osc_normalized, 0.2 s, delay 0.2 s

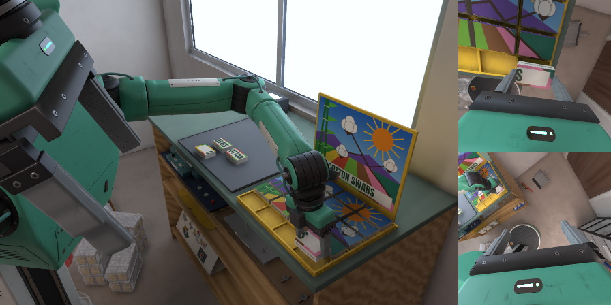R 408 -299 520, 35 19 -92, 30 -95 -8, 110. L 614 104 65, 14 2 -99, 63 -77 7, 74. Base. Camera 537 -505 673, -15 84 -51, 99 15 -5

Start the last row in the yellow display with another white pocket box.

[0.000, 0.000, 0.000, 0.000, 0.000, 0.000, -1.00, 0.003, 0.002, -0.025, 0.000, 0.000, 0.000, -0.31, 0.000, 0.000, 0.000]
